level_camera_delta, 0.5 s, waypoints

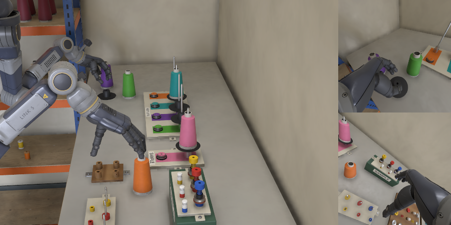R -138 607 1103, 0 100 0, 100 0 7, 96, tips 15 -12 123, 21 106 124, 4 106 125, -13 107 122, -28 104 102. L -293 770 2058, 45 86 -22, -44 1 -90, 40, tips 15 -19 124, 23 -75 125, 7 -74 125, -10 -40 66, -22 -39 60. Base. Camera 1693, -1 41 91, 100 1 0

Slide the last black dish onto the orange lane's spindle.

R500500500500500500500t500500500 L500551500500499500499t500500500i500500500m500500500r500500500l500500500 B500500500
